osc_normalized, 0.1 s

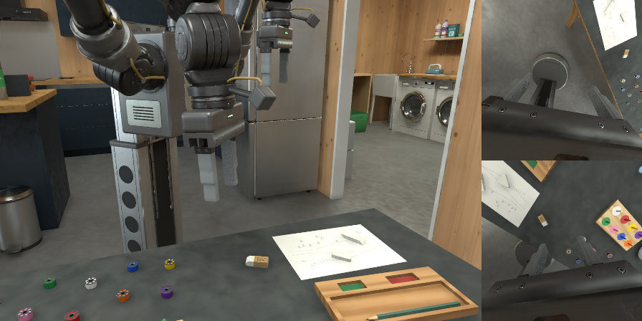R 432 -453 973, 7 1 -100, 6 -100 -1, 58. L 380 -75 1108, 0 0 -100, 0 -100 0, 110. Camera 668 -874 1161, -41 86 -29, 90 43 -1

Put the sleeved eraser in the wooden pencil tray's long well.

[0.025, 0.056, -0.110, 0.019, -0.064, 0.043, 0.31, 0.000, 0.000, 0.000, 0.000, 0.000, 0.000, -1.00]
